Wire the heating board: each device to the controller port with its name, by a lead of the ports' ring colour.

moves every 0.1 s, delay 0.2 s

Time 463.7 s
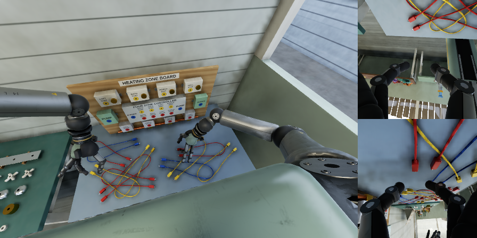C554 R502681325445582484525498403036t500468645i523603629m500522646r477603629e603602300 L402642279500581441599508512035t500532645i523398629m500479647r477398629e380528276

Rt500501500i500500501m500499500r500500501 L496507494t500498500i500499500m500500499r500499500
Rt500502500 L500501497500500501500t500496500m500496501
Rt500502501 Lt500498501
L500499499m500496501
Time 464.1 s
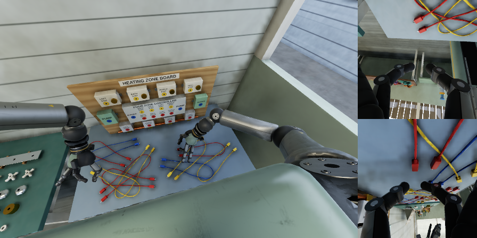C554 R502681325445582484525498403022t500476644i523603629m500515645r477603629e603602300 L397649274500581441599508512021t500525644i523397629m500486645r477397629e374535272

Ri500501499r500501499
hold
hold
R501499500i500502498r500502498 L501498499
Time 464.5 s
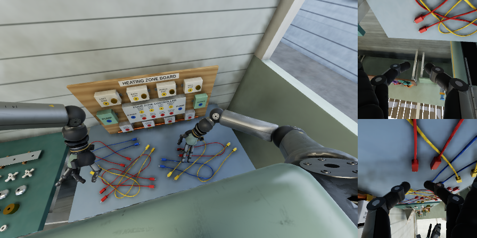C554 R502681325445582484525498403024t500478645i523601630m500520646r477601630e603603300 L397649274500581441599509511025t500523645i523398630m500479647r477398630e374535273

hold
R501499499
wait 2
R501501499
R501503500
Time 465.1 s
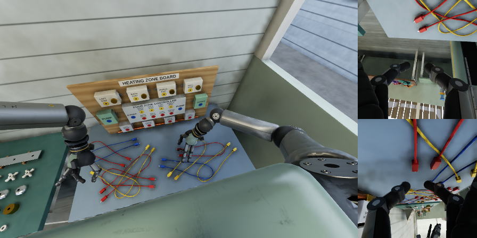C554 R502681325445582484525498403024t500478645i523601631m500520646r477601631e603602300 L397648274500581441599509511025t500522645i523398630m500479646r477398630e374534272

R502504500
R502505500
R502505500500499499500
R501504500
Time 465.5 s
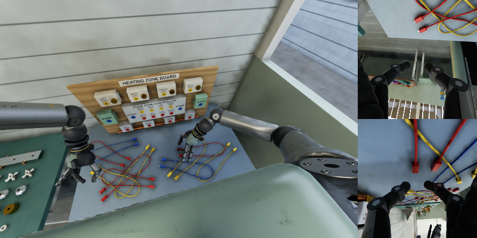C554 R503682325445582484525498403024t500478645i523601631m500520646r477601631e603603300 L397648274500581441599509511025t500522645i523398630m500479646r477398630e374534272

R500504500
R501505499
R501505500
R501505500
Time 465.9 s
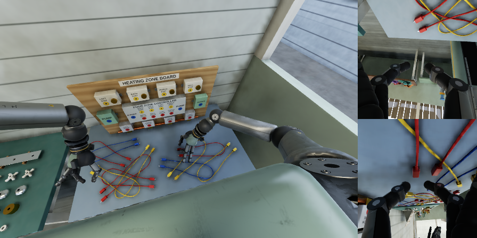C554 R503684326446582483526497403024t500478645i523601631m500520646r477601631e602603300 L397648274500581441599509511025t500522645i523398630m500479646r477398630e374534272

R500505499
R501505499
R501504499
R501504499
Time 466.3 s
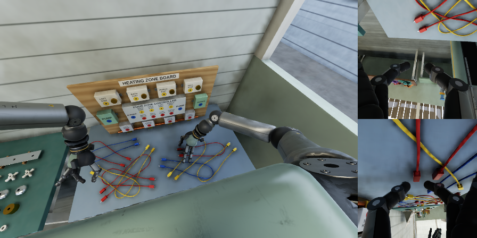C554 R504687326445582483526497403024t500478645i523601631m500520646r477601631e602604300 L397648274500581441599509511025t500522645i523398630m500479646r477398630e374534272

R500505499
R500505499
R500505499
R500504499
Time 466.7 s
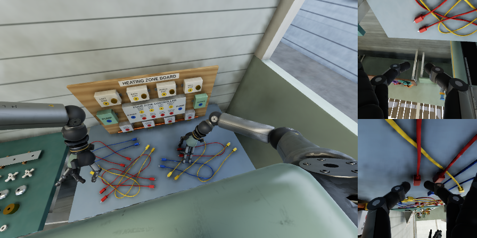C554 R504690326446582483526497403024t500478645i523601631m500520646r477601631e601605299 L397648274500581441599509511025t500522645i523398630m500479646r477398630e374534272

R500504499
R500505499
R500499499
R501499498
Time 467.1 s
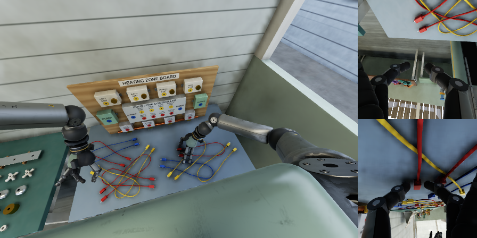C554 R504691326446582483526497403024t500478645i523601631m500520646r477601631e600606299 L397648274500581441599509511025t500522645i523398630m500479646r477398630e374534272

Rt500499500
hold
hold
hold
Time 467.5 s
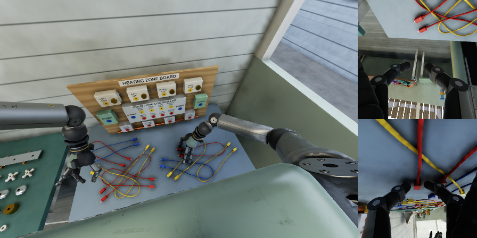C554 R504691326446582483526497403024t500478645i523601631m500520646r477601631e601606299 L397648274500581441599509511025t500522645i523398630m500479646r477398630e374534272

R500499499500499501500
R500499500t500501500i500502498m500499500r500502498
Rt500504500m500496500
hold
Rt500504500i500502498m500496500r500502498
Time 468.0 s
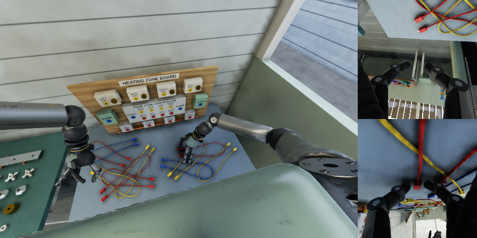C554 R504691326445582483527497404022t500479645i523601631m500519646r477601631e600606299 L397648274500581441599509511025t500522645i523398630m500479646r477398630e374534272

Rt500504500m500496500
Rt500504500m500496500
R501499499t500504500m500495500
Rt500502500m500498500
